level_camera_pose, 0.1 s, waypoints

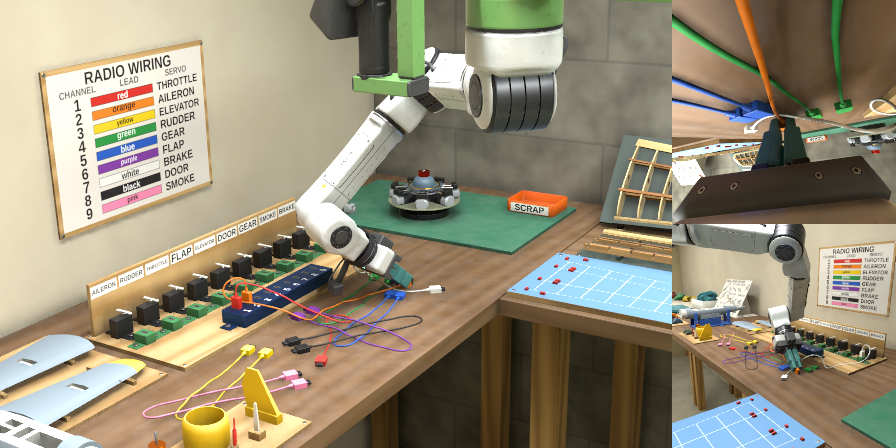R 104 734 1902, 59 64 49, -63 0 77, 9. Base. Camera 756, -1 31 95, 100 3 0
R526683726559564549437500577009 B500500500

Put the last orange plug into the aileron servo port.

R526677725559565548437501578000
